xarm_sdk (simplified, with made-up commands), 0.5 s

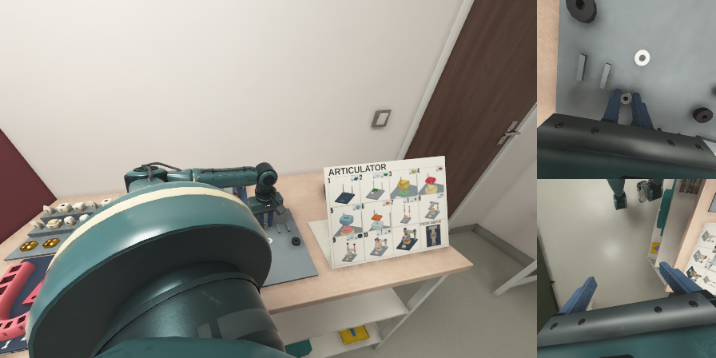R 389 -148 372, 0 0 -100, 0 100 0, 110. L 299 484 24, 0 0 -100, -98 20 0, 20. Base. Head 60 32. Camera 74 77 512, 42 73 -53, 86 -50 0
right.set_servo_cartesian([389.4, -147.9, 372.0, 180.0, 0.0, -180.0])
right.set_gripper_position(850)
left.set_servo_cartesian([299.2, 484.4, 24.3, 179.7, 0.0, -101.5])
left.set_gripper_position(152)
base.move(0.0, 0.0, 0.0)
head.move(59.8, 32.3)

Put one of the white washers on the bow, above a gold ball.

left.set_servo_cartesian([323.7, 542.4, 83.1, 179.9, -0.1, -103.3])
left.set_gripper_position(114)
base.move(-0.2, 0.1, 0.0)
head.move(59.7, 32.3)
